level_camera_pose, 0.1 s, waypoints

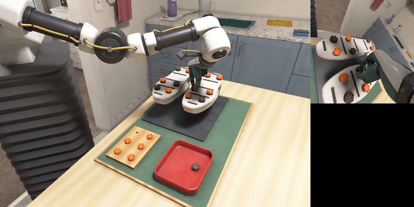R 135 430 752, 0 100 1, -21 -1 98, 10, tips 16 30 124, 15 63 126, 7 45 62, -10 43 56, -22 42 51. Base. Camera 1445, -2 56 83, 100 4 0
R534607438500600501479499598010t500500500i500500500m500500500r500500500l500500500 B500500500

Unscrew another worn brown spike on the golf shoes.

R534608438500600500479500598000t500502500i500498500m500500499r499500500l501499501
